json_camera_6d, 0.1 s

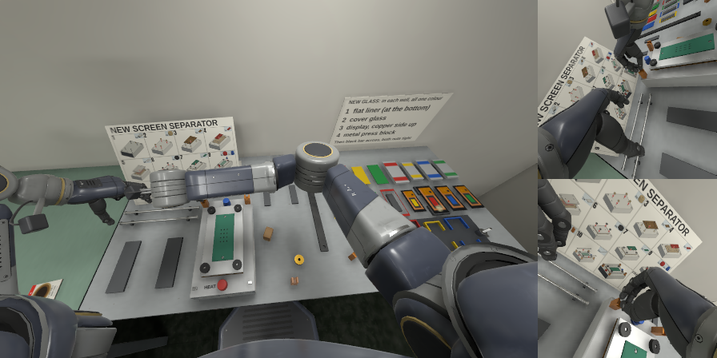R -218 58 579, 0 61 79, -12 -78 61, 0, tips 15 41 123, 24 55 125, 6 55 124, -10 40 65, -21 39 59. L -393 85 505, 0 62 78, -69 56 -45, 86, tips 15 4 125, 23 -97 126, 7 -97 125, -10 -40 66, -22 -39 60. Base. Head -6 52. Camera 622, 0 -62 -78
{"right": {"position": [-0.218, 0.058, 0.579], "rotation": [-0.993, 0.092, -0.070, -0.116, -0.783, 0.610], "gripper": 0.000, "thumb": [0.015, 0.041, 0.123], "index": [0.024, 0.055, 0.125], "middle": [0.006, 0.055, 0.124], "ring": [-0.010, 0.040, 0.065], "little": [-0.021, 0.039, 0.059]}, "left": {"position": [-0.393, 0.085, 0.505], "rotation": [0.719, 0.544, -0.433, -0.695, 0.564, -0.446], "gripper": 0.086, "thumb": [0.015, 0.004, 0.125], "index": [0.023, -0.097, 0.126], "middle": [0.007, -0.097, 0.125], "ring": [-0.010, -0.040, 0.066], "little": [-0.022, -0.039, 0.060]}, "base": [0.000, 0.000, 0.000], "head": [-0.101, 0.900]}

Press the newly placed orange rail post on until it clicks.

{"right": {"position": [-0.217, 0.061, 0.582], "rotation": [-0.993, 0.092, -0.070, -0.116, -0.783, 0.611], "gripper": 0.005, "thumb": [0.014, 0.036, 0.124], "index": [0.023, 0.057, 0.125], "middle": [0.006, 0.057, 0.125], "ring": [-0.010, 0.040, 0.065], "little": [-0.021, 0.039, 0.059]}, "left": {"position": [-0.393, 0.085, 0.505], "rotation": [0.719, 0.544, -0.433, -0.695, 0.564, -0.446], "gripper": 0.086, "thumb": [0.015, 0.004, 0.125], "index": [0.023, -0.097, 0.126], "middle": [0.007, -0.097, 0.125], "ring": [-0.010, -0.040, 0.067], "little": [-0.021, -0.039, 0.060]}, "base": [0.000, 0.000, 0.000], "head": [-0.100, 0.900]}
